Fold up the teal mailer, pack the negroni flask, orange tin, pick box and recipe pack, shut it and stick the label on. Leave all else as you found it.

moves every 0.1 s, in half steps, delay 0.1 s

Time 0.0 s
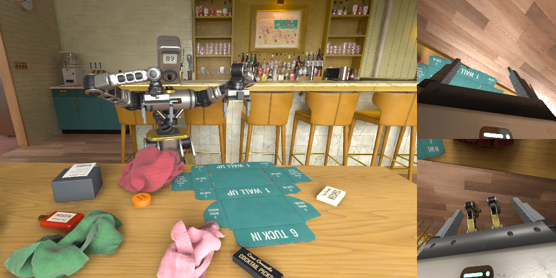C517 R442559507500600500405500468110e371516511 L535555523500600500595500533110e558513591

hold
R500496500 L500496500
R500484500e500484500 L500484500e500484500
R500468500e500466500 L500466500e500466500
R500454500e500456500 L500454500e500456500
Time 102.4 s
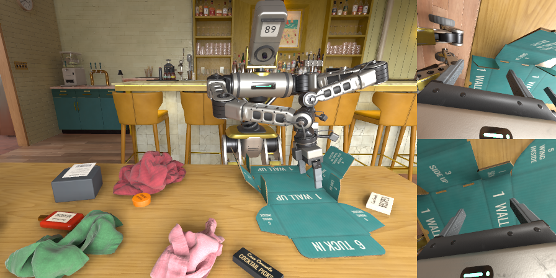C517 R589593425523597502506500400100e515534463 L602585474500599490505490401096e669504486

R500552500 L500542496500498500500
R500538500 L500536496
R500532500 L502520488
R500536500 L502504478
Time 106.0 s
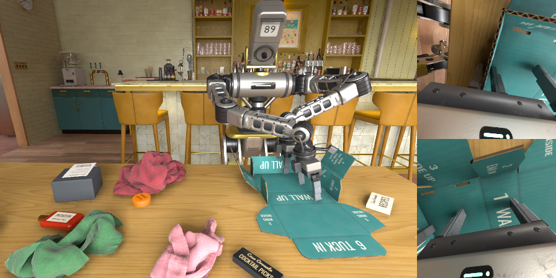C517 R589602424523597501507500400100e518539465 L580603464501600496507496400018e644515470

L502506494500500500482
hold
hold
hold
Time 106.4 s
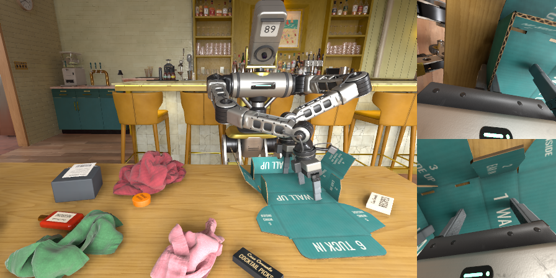C517 R589602424523597501507500400100e518539465 L580603462501600494507494400002e644515470

hold
hold
R500516502
R498494502
R492466500500500504500
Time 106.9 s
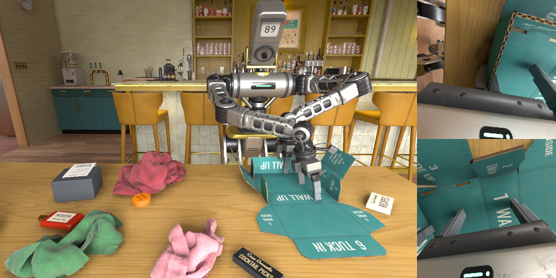C517 R589602425522597502507500400100e518539465 L580603462501600495507495400002e644515470

R480440494498500510500
R458430487500500516500
R436434481504500518500
R416446478508500518500e474454489
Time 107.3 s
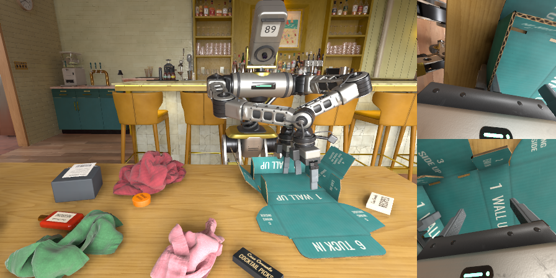C517 R582590423514599502506501400100e516533463 L580603463501600495507495400002e644515470

R405458476510498518500
R401468474510498516500
R401478476508500512496
R401496476504500508500
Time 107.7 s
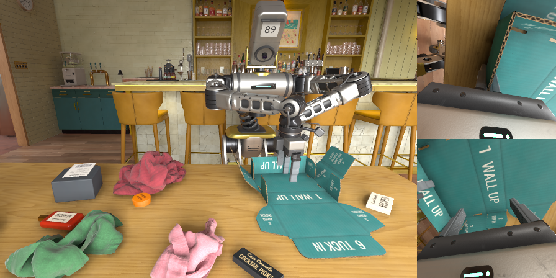C517 R562581418502600509507509401100e509525462 L580603463501600495507495400002e644515470

R408518478502500504500
R442554489
R476576502
R492558518
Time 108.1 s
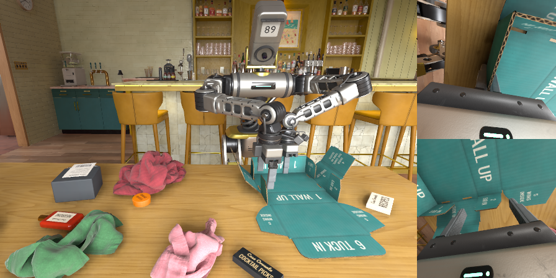C517 R546590415500599510506510401096e499530463 L580603463501600495507495400002e644515470

R493520532e468506507
R491488542e454490509
R491474548e454486509
R495470552
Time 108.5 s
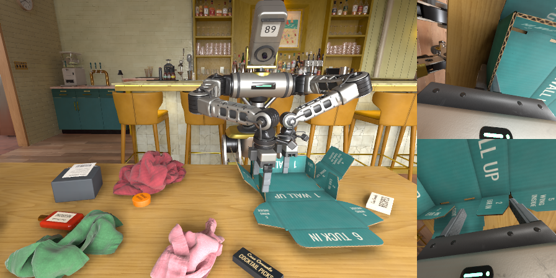C517 R544590422500600509506509401097e490529465 L580603464500600496504496400002e644515470

R499470558
R501478564
R503488564502500500500
R503504564498500500500
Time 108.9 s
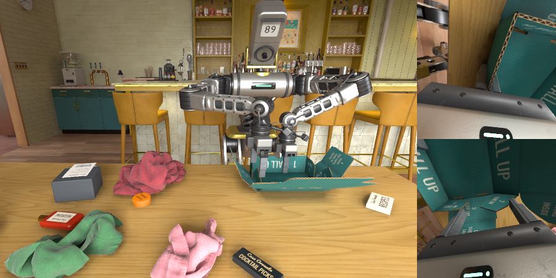C517 R544584432500600507506507400097e484527467 L580603464500600496503496400002e644515470

R503518558496498500496
R503528546496498500500
R503534534498500500489
R502532522502500500500
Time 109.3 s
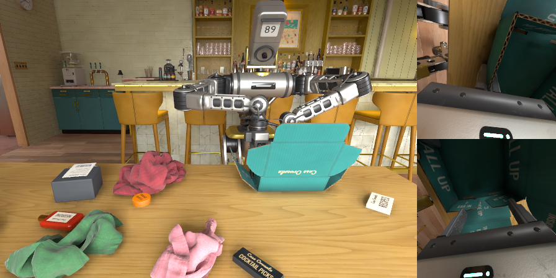C517 R544585443500600498506498400082e477528470 L580603464500600496503496400002e644515470

R500524508
hold
hold
R504522504506500500495
R510524506
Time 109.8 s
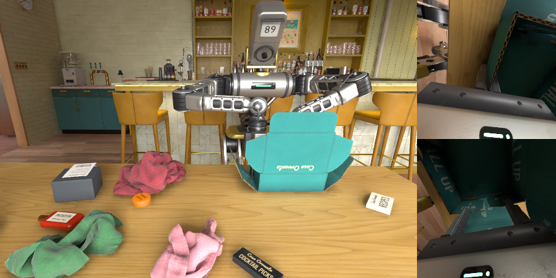C517 R545586444500600498507498400076e477529470 L580603464500600496504496400002e644515470

R510524504
hold
hold
hold
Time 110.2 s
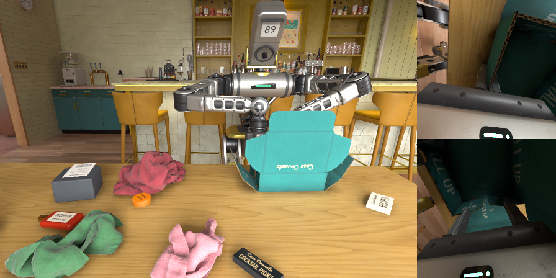C517 R546586444500600498507498400076e478529469 L580603464500600496504496400002e644515470

L500498498498498500500
L500490500496502500518
L500488502
L498488502500502502500
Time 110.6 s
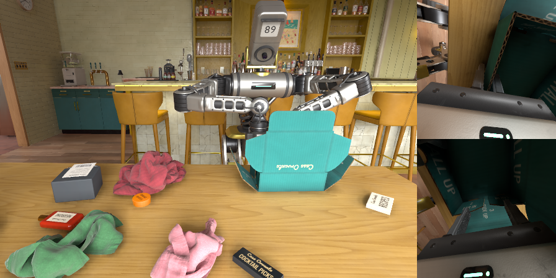C517 R546586444500600499507499400076e478529469 L580601464501600494503494400020e644514470

L500492498
L500486498
L502462500502498500500
L504436500504496500500e514458510
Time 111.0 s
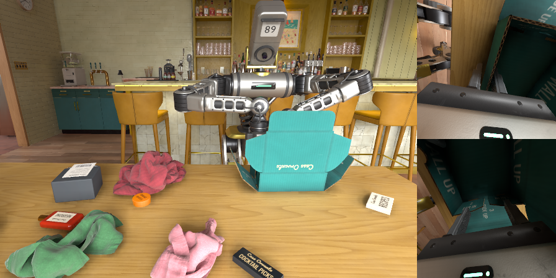C517 R546586444500600499507499400076e478529469 L580597464500600495503495400020e645511471

L504416502506494500500e516448514
L510410502506492502505e524450519
L532424497502476508500
L554444493496458514506
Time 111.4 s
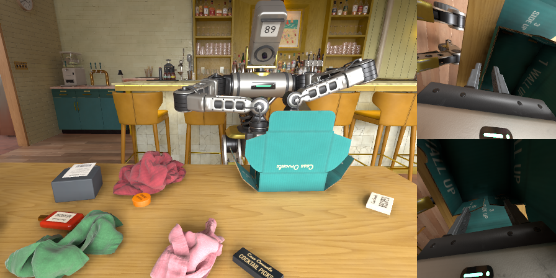C517 R546586444501600499507499400076e478529469 L582580465498600498509498400025e649503474

L568460491492448516500
L570468489492446518506
L572472487492444518500
L574476484492444520505
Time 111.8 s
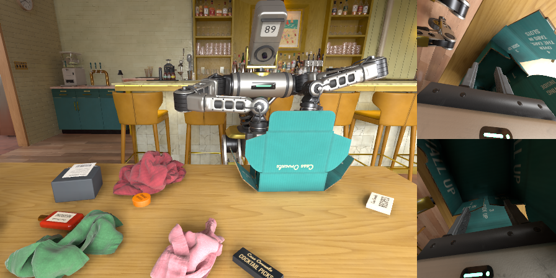C517 R546586444501600499507499400076e478529469 L596571463488599490546497411037e668500486

L576482480494446522500e578516590
L577490474497450526504
L577500466499450530500
L579506462501452532503
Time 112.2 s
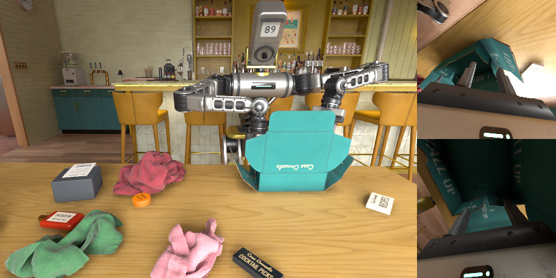C517 R546586444501600499507499400076e478529469 L615568458474594477580508440046e688507511

L581508460501452532500
L581508458499452532504
L581510458499452534500
L575516458499454534500
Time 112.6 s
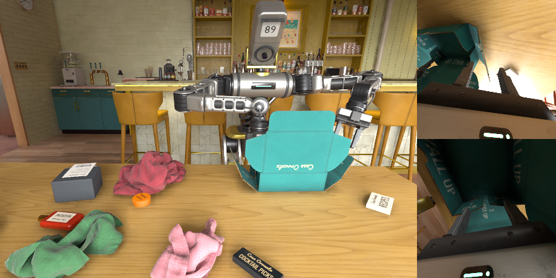C517 R546586444500600499507499400076e478529469 L631569450463587467591527467053e693513524

L555542465501458534500
L533568471503462534500
L518574480503470530500
L508566486502478524500
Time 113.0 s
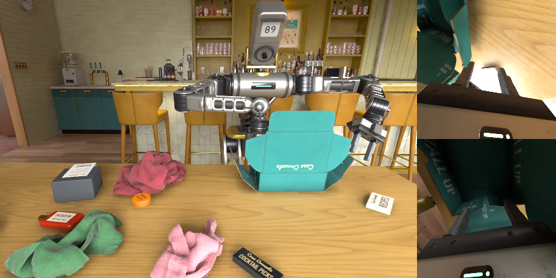C517 R546586444500600499507499400076e478529469 L641580444454576455586550496053e695518532

L502540492500488514500
hold
L500502498500500500500
hold
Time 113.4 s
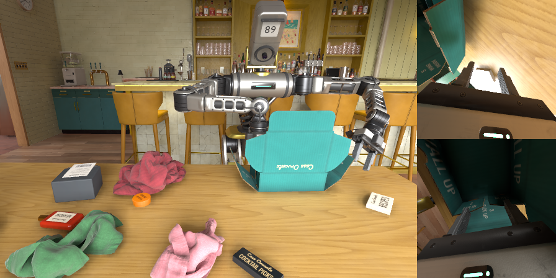C517 R546586444501600499507499400076e478529469 L642586442450572451582558502053e695520531

hold
hold
hold
L498500498
L498500496
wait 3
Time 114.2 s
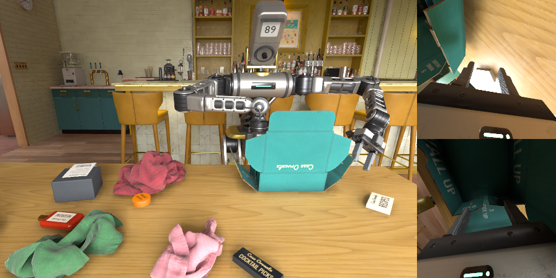C517 R546586444500600499507499400076e478529469 L642586442451572452582557502053e695520530

L470496499e500494486
L440490497e497490472
L428478497e493488468
L428470497e489486466
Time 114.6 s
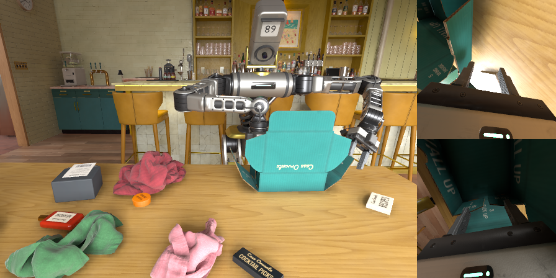C517 R546586444501600499507499400076e478529469 L632584442451572452582557502053e694518526

L424468496e489482458
L422474496
L420486498
L418500498
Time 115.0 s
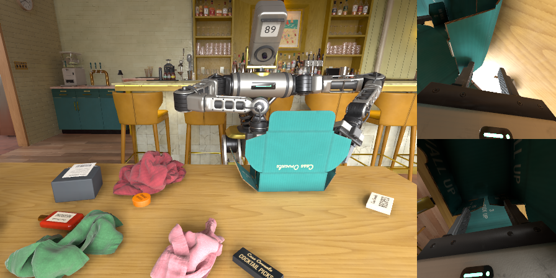C517 R546586444500600499507499400076e478529469 L615578441451572451582557502053e691515515

L422516498
L430524497502500496500
L448528497502500484500
L464526497501500474500
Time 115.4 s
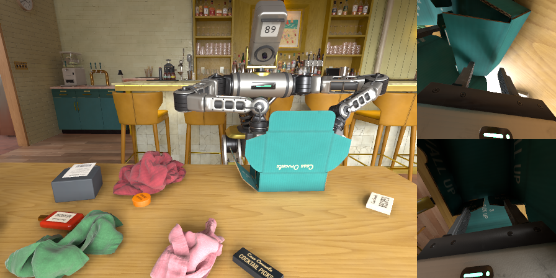C517 R546586444500600499507499400076e478529469 L601581441453574452584555502053e686516505

L476522498501500468500e455490439
L488520498501500466500e455484445
L494520498501500464500e455484449
L496522498501500464500e449486449
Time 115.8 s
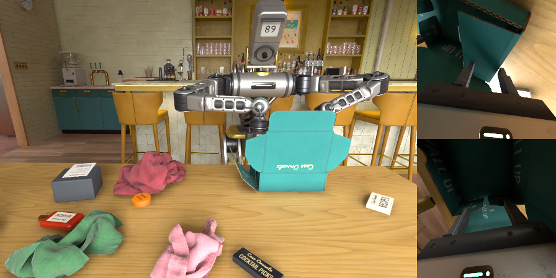C517 R546586444500600499507499400076e478529469 L597585441472583452594533502054e677515492

L498524498503500464500
L500524498503500466495
L504526498503500468500
L506526500501502474490
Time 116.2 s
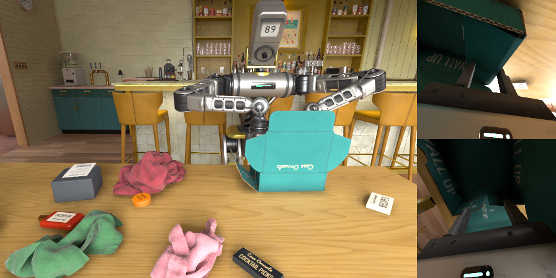C517 R546586444500600499507499400076e478529469 L597588441495588452600507503049e666512482

L510528500502500484500
L510532500504500494490
L512534500
L510536500502500502490
